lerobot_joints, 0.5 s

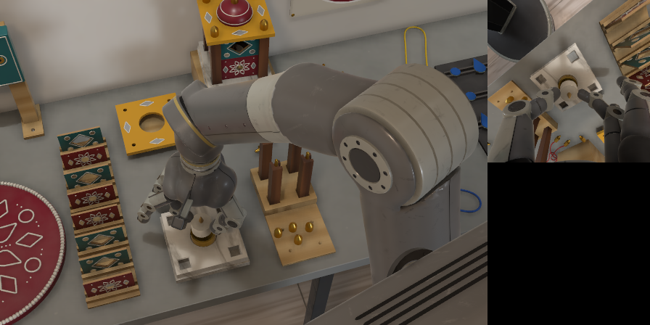R joints -10 11 2 125 -12 49 -41, 473 92 903, 2 2 -100, 77 63 3, 30, tips 0 -27 176, 30 94 176, 0 26 178, -30 95 177. Torso joints 680. Base. Camera -81 334 1931, 50 -29 -82, -49 -87 1
{"j1.pos": -9.7, "j2.pos": 11.5, "j3.pos": 2.4, "j4.pos": 124.8, "j5.pos": -12.1, "j6.pos": 49.0, "j7.pos": -40.5, "grip.pos": 20, "thumb_x.pos": 0.0, "thumb_y.pos": -27.4, "thumb_z.pos": 175.6, "index_x.pos": 30.3, "index_y.pos": 94.1, "index_z.pos": 175.9, "middle_x.pos": 0.0, "middle_y.pos": 26.3, "middle_z.pos": 177.7, "ring_x.pos": -30.3, "ring_y.pos": 94.6, "ring_z.pos": 176.6, "t1.pos": 679.7, "forward.pos": 0.0, "left.pos": 0.0, "turn_left.pos": 0.0}

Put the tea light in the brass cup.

{"j1.pos": -9.9, "j2.pos": 12.7, "j3.pos": 2.3, "j4.pos": 125.4, "j5.pos": -12.2, "j6.pos": 46.9, "j7.pos": -39.3, "grip.pos": 10, "thumb_x.pos": 0.0, "thumb_y.pos": -19.3, "thumb_z.pos": 173.6, "index_x.pos": 30.3, "index_y.pos": 94.2, "index_z.pos": 175.8, "middle_x.pos": 0.0, "middle_y.pos": 13.3, "middle_z.pos": 173.7, "ring_x.pos": -30.3, "ring_y.pos": 95.3, "ring_z.pos": 176.2, "t1.pos": 679.7, "forward.pos": 0.1, "left.pos": 0.0, "turn_left.pos": 0.0}
